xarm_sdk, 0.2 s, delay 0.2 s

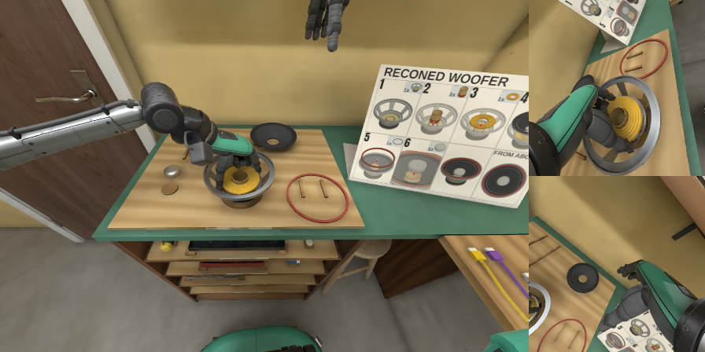R 565 -159 326, 0 0 -100, 100 0 0, 96, tips 15 -12 123, 21 106 124, 4 106 125, -13 107 122, -28 104 102. L 475 9 64, 2 0 -100, -44 90 -1, 65, tips 14 8 124, 16 -99 126, 6 -44 66, -10 -42 59, -22 -41 54. Camera 170 -10 377, 69 -9 -72, -11 -99 2
right.set_servo_cartesian([565.4, -159.3, 326.3, -179.9, 0.0, 90.0])
right.set_gripper_position(850)
right.move_thumb(14.9, -12.0, 123.1)
right.move_index(21.1, 105.6, 124.2)
right.move_middle(3.9, 106.3, 125.3)
right.move_ring(-12.6, 106.7, 121.6)
right.move_little(-28.2, 104.3, 102.2)
left.set_servo_cartesian([475.2, 8.8, 64.1, -179.5, 0.8, -153.7])
left.set_gripper_position(572)
left.move_thumb(14.3, 8.3, 123.6)
left.move_index(15.6, -98.9, 125.9)
left.move_middle(6.1, -43.9, 66.4)
left.move_ring(-9.9, -41.5, 59.0)
left.move_little(-21.7, -40.7, 53.8)

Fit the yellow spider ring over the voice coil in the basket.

left.set_servo_cartesian([475.3, 8.8, 64.1, -179.5, 0.8, -153.7])
left.set_gripper_position(584)
left.move_thumb(14.4, 9.9, 123.6)
left.move_index(15.5, -99.9, 125.9)
left.move_middle(6.0, -43.9, 66.3)
left.move_ring(-10.0, -41.3, 59.1)
left.move_little(-21.4, -40.7, 53.8)
